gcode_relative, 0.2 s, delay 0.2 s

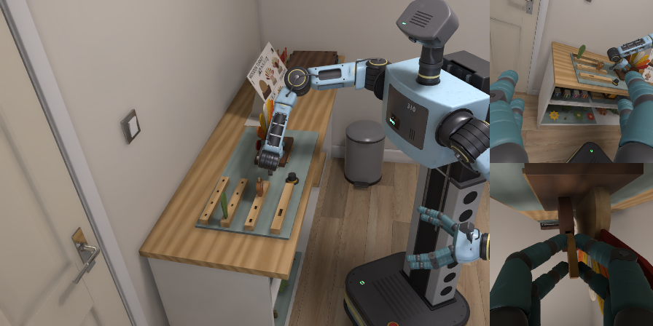R 409 -412 122, -40 -85 -33, 90 -44 7, 3, tips 19 -10 131, 19 9 131, -19 10 130, -19 -9 130. L 341 395 321, 63 -74 -23, -66 -67 35, 112, tips 19 66 131, 19 -66 131, -19 -66 131, -19 66 131. Base. Camera 902 1006 1125, -20 -79 -58, -94 32 -10

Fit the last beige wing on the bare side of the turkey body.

T1 G91 G1 X-2.4 Y-4.2 Z-2.6 A0.0 B0.0 C0.0 S0.0
